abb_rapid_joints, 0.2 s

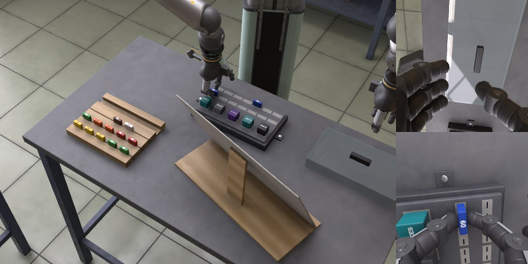R joints 81 42 -115 117 -64 -14 9, 370 -188 917, -9 3 -100, -88 46 9, 6, tips 0 -12 144, 23 78 145, 0 12 147, -23 78 145. L joints 105 33 -124 82 -70 17 -69, 588 278 1055, -6 3 -100, 89 -45 -7, 29, tips 0 24 145, 23 -23 147, 0 -23 147, -23 -23 147. Torso joints 891. Base. Camera 1553 -99 2075, -65 -8 -76, -11 99 -1
T_ROB_R: MoveAbsJ [81.0,42.0,-115.3,116.6,-64.0,-14.4,9.2], vmax, fine, tool0;
T_ROB_R: g_MoveTo 6.5;
T_ROB_R: Set_thumb [0.0,-12.4,143.7];
T_ROB_R: Set_index [23.0,78.1,145.0];
T_ROB_R: Set_middle [0.0,11.8,146.8];
T_ROB_R: Set_ring [-23.0,78.0,145.0];
T_ROB_L: MoveAbsJ [104.5,33.2,-123.7,82.0,-70.0,16.7,-69.5], vmax, fine, tool0;
T_ROB_L: g_MoveTo 29.5;
T_ROB_L: Set_thumb [0.0,24.2,144.8];
T_ROB_L: Set_index [23.0,-22.9,146.9];
T_ROB_L: Set_middle [0.0,-22.9,146.9];
T_ROB_L: Set_ring [-23.0,-22.9,146.9];
Set_torso [890.8];
Set_base [0.0,0.0,0.0];

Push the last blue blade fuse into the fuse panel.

T_ROB_R: MoveAbsJ [81.6,42.3,-115.0,117.4,-64.7,-14.1,9.8], vmax, fine, tool0;
T_ROB_R: g_MoveTo 9.9;
T_ROB_R: Set_thumb [0.0,-15.1,143.6];
T_ROB_R: Set_index [23.0,78.7,144.9];
T_ROB_R: Set_middle [0.0,13.3,145.7];
T_ROB_R: Set_ring [-23.0,78.5,144.4];
T_ROB_L: g_MoveTo 29.8;
T_ROB_L: Set_thumb [0.0,24.6,144.9];
T_ROB_L: Set_index [23.0,-23.3,147.0];
T_ROB_L: Set_middle [0.0,-23.3,147.0];
T_ROB_L: Set_ring [-23.0,-23.3,147.0];
Set_base [0.0,0.1,0.0];
